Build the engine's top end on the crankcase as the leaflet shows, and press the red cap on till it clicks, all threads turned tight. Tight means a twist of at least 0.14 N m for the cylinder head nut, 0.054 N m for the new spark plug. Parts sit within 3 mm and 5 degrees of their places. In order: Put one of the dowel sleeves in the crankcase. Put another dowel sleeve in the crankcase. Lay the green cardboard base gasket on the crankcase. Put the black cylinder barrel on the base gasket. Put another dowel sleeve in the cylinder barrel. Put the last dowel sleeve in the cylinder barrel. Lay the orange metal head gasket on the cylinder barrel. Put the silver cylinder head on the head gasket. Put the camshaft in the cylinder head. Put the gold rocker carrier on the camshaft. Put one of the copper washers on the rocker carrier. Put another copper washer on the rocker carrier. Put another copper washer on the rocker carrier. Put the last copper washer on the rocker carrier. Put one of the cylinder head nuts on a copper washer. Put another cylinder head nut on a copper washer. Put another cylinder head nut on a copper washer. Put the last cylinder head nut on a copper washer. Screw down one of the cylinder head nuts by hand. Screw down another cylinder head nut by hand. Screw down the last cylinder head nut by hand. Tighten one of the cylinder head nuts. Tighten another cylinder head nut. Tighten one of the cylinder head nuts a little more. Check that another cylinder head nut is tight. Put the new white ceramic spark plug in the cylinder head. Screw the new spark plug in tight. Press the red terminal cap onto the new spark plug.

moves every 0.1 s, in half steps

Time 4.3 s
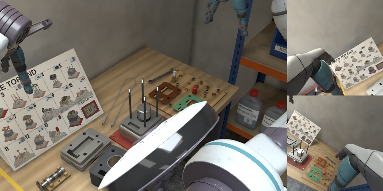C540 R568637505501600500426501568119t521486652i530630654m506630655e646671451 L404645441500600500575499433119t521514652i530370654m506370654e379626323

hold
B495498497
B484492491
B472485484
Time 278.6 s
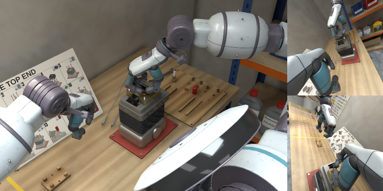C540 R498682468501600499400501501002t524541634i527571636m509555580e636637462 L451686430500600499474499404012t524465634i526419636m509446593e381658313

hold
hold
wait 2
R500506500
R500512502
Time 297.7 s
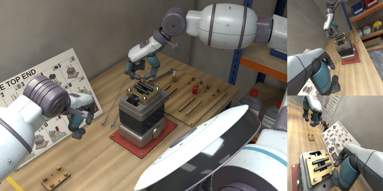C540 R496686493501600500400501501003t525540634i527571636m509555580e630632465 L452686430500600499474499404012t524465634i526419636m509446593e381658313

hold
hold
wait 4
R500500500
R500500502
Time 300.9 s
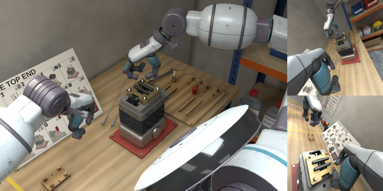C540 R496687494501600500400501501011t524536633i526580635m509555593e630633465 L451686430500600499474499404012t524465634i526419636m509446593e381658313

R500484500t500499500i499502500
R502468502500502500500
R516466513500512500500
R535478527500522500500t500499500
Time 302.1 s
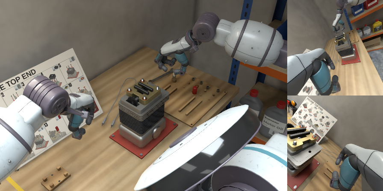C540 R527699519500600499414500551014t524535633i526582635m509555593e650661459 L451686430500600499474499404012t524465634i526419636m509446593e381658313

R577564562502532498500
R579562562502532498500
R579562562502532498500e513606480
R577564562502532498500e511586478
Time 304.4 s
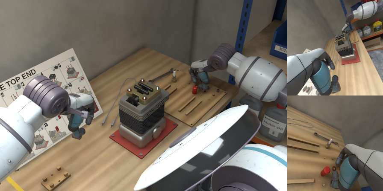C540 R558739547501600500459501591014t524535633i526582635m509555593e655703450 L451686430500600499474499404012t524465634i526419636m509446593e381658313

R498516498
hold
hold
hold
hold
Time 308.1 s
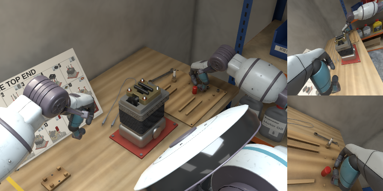C540 R558739547500600500459500591001t524541633i528571636m509554586e655704449 L451686430500600499474499404012t524465634i526419636m509446593e381658313

Rm500500496
R500498498
R500494498m500500496
R500484498
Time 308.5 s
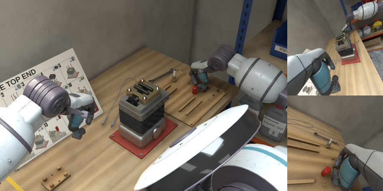C540 R558739547500600500459500591001t524541633i527571636m509554582e655704449 L451686430500600499474499404012t524465634i526419636m509446593e381658313

R500470498
R494452491
R482438477
R469426459
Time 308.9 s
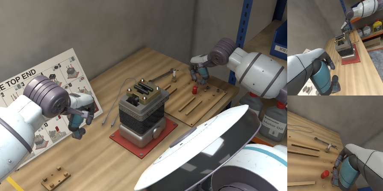C540 R556728544500600501459500591001t524541633i528571636m509554581e655701450 L452686430500600499474499404012t524465634i526419636m509446593e381658313

R458422444
R451424435498498498500
R448432430
R445436426
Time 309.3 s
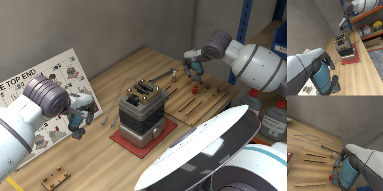C540 R547713530501600500459500591001t524541633i528571636m509554581e654693453 L451686430500600499474499404012t524465634i526419636m509446593e381658313

R445438424
R443438424
R443438424
R443438424
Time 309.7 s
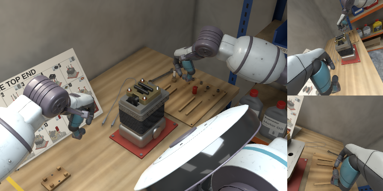C540 R535700514501600500459500591001t524541633i528571636m509554581e653678457 L452686430500600499474499404012t524465634i526419636m509446593e381658313

R443438424
R443438424
R443438422
R443440422e472388501
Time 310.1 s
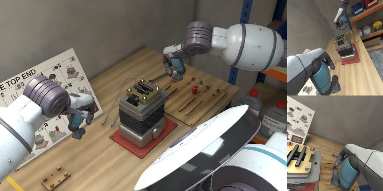C540 R524688499501600500459500591001t524541633i528571636m509554581e649653458 L452686430500600499474499404012t524465634i526419636m509446593e381658313

R440444421e464398502
R441458423e458404501
R445478428498498500500e461412496
R461498448
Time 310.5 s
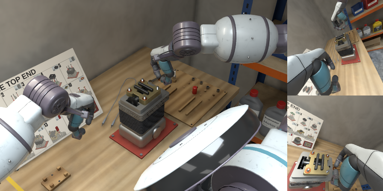C540 R513681483502600500458500591001t524541633i528571636m509554581e640633458 L451686429500600499474499404012t524465634i526419636m509446593e381658313

R480510475
R495514497498500502500
hold
hold
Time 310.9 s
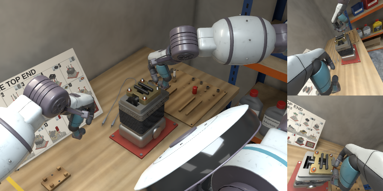C540 R512683482501600500458501591001t524541633i528571636m509554581e638630458 L452686430500600499474499404012t524465634i526419636m509446593e381658313

hold
hold
hold
hold
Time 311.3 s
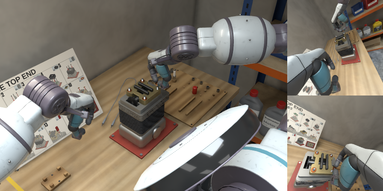C540 R512683482501600500458501591001t524541633i528571636m509554581e639630458 L451686429500600499474499404012t524465634i526419636m509446593e381658313

hold
hold
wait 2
R500504500
R500508500
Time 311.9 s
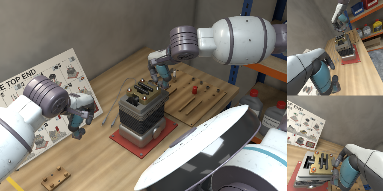C540 R512683482501600500458501591001t524541633i528571636m509554581e639630458 L451686430500600499474499404012t524465634i526419636m509446593e381658313

R500510500
R500508500
R500506500
hold
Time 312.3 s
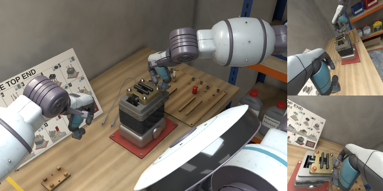C540 R512684482501600500458501591001t524541633i528571636m509554581e639631458 L451686430500600499474499404012t524465634i526419636m509446593e381658313

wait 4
R500502498
R500504498
R500506500
R500506502
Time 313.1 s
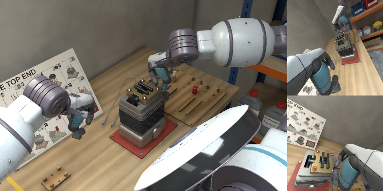C540 R512685481501600500458501591001t524541633i528571636m509554581e639631458 L451686430500600499474499404012t524465634i526419636m509446593e381658313

R500506500
R500506500
R500500500
hold
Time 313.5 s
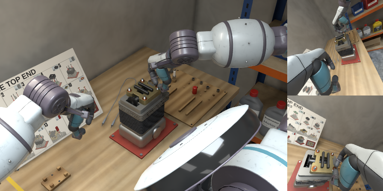C540 R512686482501600500458501591001t524541633i528570636m509554581e639631459 L452686430500600499474499404012t524465634i526419636m509446593e381658313

hold
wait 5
R500498498
hold
hold
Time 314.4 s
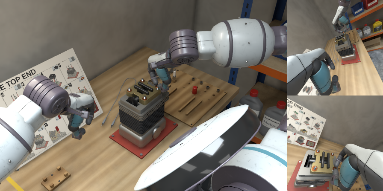C540 R512686481501600500458501591001t524541633i528570636m509554581e639631458 L451686430500600499474499404012t524465634i526419636m509446593e381658313

R500500498
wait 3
R502502502
hold
R500502500
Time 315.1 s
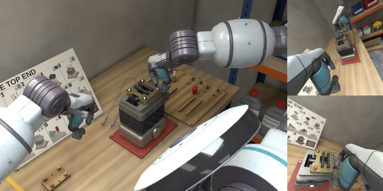C540 R512686481501600500458501591001t524541633i528570636m509554581e639631458 L451686430500600499474499404012t524465634i526419636m509446593e381658313

R500500500
hold
hold
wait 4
R500498500
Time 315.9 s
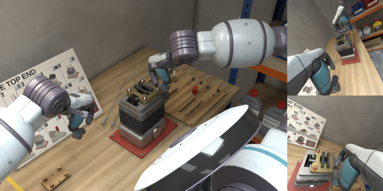C540 R512686481501600500458501591001t524541633i528570636m509554581e639631458 L451686430500600499474499404012t524465634i526419636m509446593e381658313

R498498502
hold
R498500502
hold
hold
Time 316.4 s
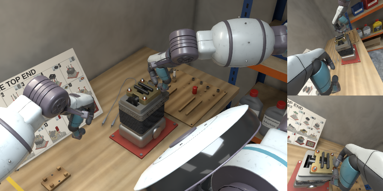C540 R511685482501600500458501591001t524541633i528570636m509554581e638631458 L451686430500600499474499404012t524465634i526419636m509446593e381658313

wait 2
R500500502
hold
R500502502
R500504500
R500504500
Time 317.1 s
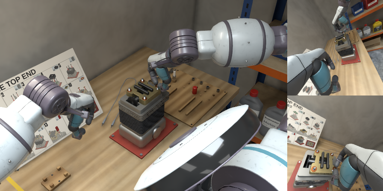C540 R511686482501600500458501591001t524541633i528570636m509554581e638631459 L451686430500600499474499404012t524465634i526419636m509446593e381658313

R500504500
R500504500
R500506500
R500506500
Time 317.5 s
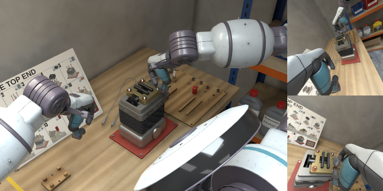C540 R511687482501600500458501591001t524541633i528570636m509554581e638632459 L451686430500600499474499404012t524465634i526419636m509446593e381658313

R500506500
R500504500
R500504500
hold
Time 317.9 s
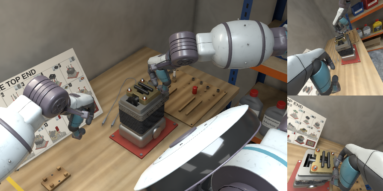C540 R511688482501600500458501591001t524541633i528570636m509554581e639632459 L451686430500600499474499404012t524465634i526419636m509446593e381658313

hold
hold
Rt501502499i500498499
Rt500500499i500499500
Rt500499500i500501500
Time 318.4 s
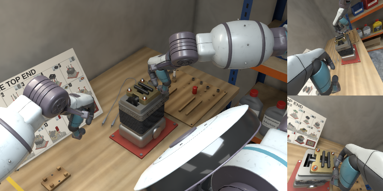C540 R511688482501600500458501591002t524540633i527570636m509554581e638632459 L451686430500600499474499404012t524465634i526419636m509446593e381658313

Rt500499500
Rt500498500i500502500
Ri500502500
Rt500495500i499507500m500500505
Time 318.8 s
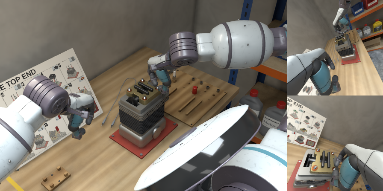C540 R511688482501600500458501591005t524539633i527573636m509554581e638632459 L451686430500600499474499404012t524465634i526419636m509446593e381658313

Rt500494500i498509499m500500508
Rt500496500m500500508
Rt500499500m500500506
Rt500502500i500501500m500500504
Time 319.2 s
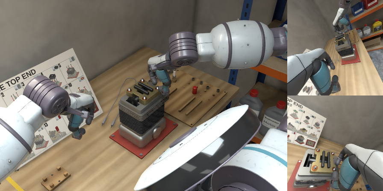C540 R511688482501600500458501591013t524534633i526581635m509554591e638632459 L451686430500600499474499404012t524465634i526419636m509446593e381658313

hold
hold
R500484500i500499500
R504470501t500502499i500497499m500500499
R525478518500502500500t501500500i500499500m500500501
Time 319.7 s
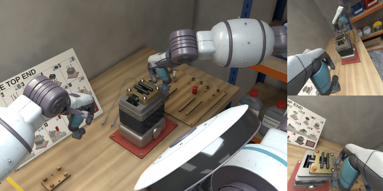C540 R512685482501600500458501591011t524536633i526580635m509554592e639631458 L451686430500600499474499404012t524465634i526419636m509446593e381658313

R549502537500504500500
R570530553500504500500t500500501
R579548562500506500500
R581556562500506500500
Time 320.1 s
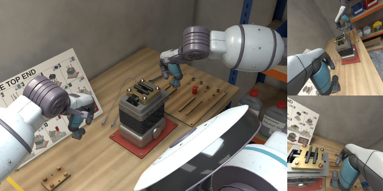C540 R524689492500600499461501592010t524536634i526580635m509554593e649652458 L452686430500600499474499404012t524465634i526419636m509446593e381658313

R577556558500506498500
R577556558502506498500e518676485
R579558560502506498500e510668474
R583560561502506498500
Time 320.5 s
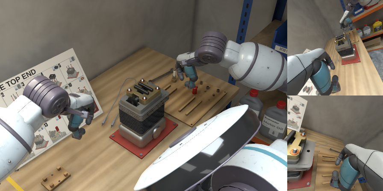C540 R539700504500600499464501593010t524536634i526580635m509554593e653690455 L451686430500600499474499404012t524465634i526419636m509446593e381658313

R583558561502506498500
R581556562502506498500
R581556560502506498500
R581556560502506498500
